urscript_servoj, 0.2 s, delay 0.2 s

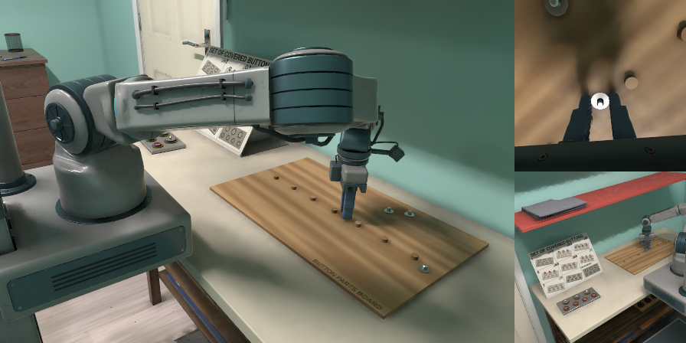R joints 66 76 73 107 -81 70 75, 530 -155 25, 0 0 -100, -61 -79 0, 20. Torso joints 511. Base. Camera -82 -683 484, 52 74 -43, 83 -56 2
servoj([1.1535, 1.3279, 1.2758, 1.8669, -1.4167, 1.2264, 1.3090])
rq_move(209)
set_torso([0.511])
set_base([0.000, 0.000, 0.0000])

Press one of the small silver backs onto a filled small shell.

servoj([1.1537, 1.3284, 1.2748, 1.8664, -1.4173, 1.2254, 1.3088])
rq_move(255)
set_base([0.000, 0.000, -0.0002])
